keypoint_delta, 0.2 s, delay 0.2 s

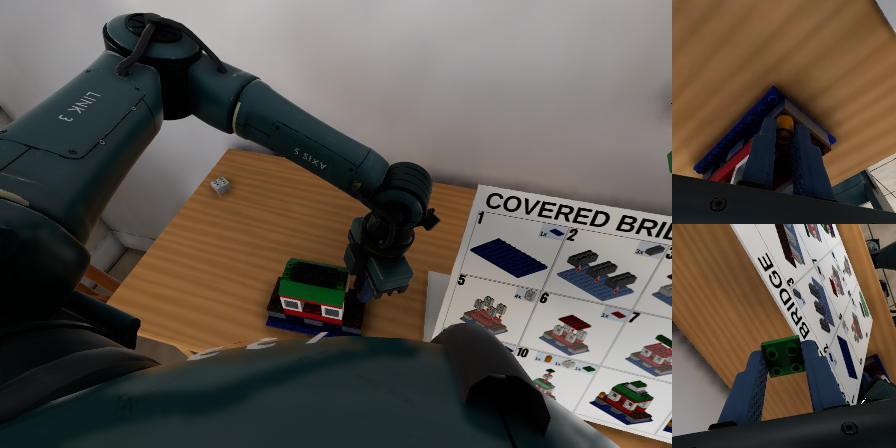R 342 178 228, 0 100 1, -52 1 -86, 31. L 46 453 237, -14 99 -5, 31 0 -95, 14. Base. Head 22 50. Camera 510, 0 77 64, 100 0 0

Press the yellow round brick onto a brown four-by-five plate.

R500500500485501474516500527 L500501500505500486495500515 E500500
